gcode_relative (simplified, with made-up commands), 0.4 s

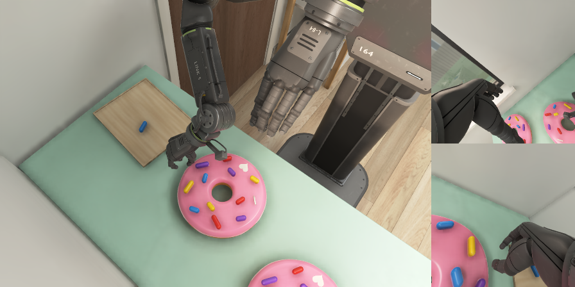R 546 -290 898, 0 1 -100, 80 -59 0, 13, tips 12 21 105, 13 57 106, 5 37 62, -8 34 55, -18 33 50. L 515 -91 1324, 0 0 -100, -100 0 0, 81, tips 13 10 103, 18 -89 104, 3 -90 105, -11 -90 102, -24 -88 86. Base. Camera 783 14 1683, -38 -31 -87, -63 77 1

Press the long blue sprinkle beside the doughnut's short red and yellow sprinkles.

T1 G91 G1 X-26.0 Y-97.2 Z-0.5 A0.0 B0.1 C-12.6 S13.3
T1 M100 (ring) 0.0 0.0 0.9
T2 G91 G1 X-0.2 Y0.4 Z0.1
